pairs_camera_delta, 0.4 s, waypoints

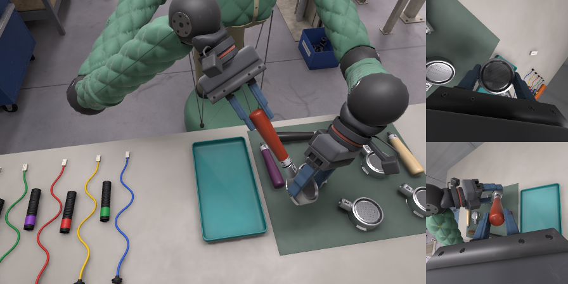R 86 -45 524, 56 78 28, -83 53 16, 29. L 187 90 566, -41 77 49, -74 4 -67, 69. Camera 1506, -2 -57 -82

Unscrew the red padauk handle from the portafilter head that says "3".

R: position x=+0 y=-1 z=-2 rotation rx=-30.3 ry=-41.4 rz=-15.2 grip=-29 | L: position x=+0 y=-1 z=-1 rotation rx=+0.0 ry=+0.5 rz=+0.2 grip=-10
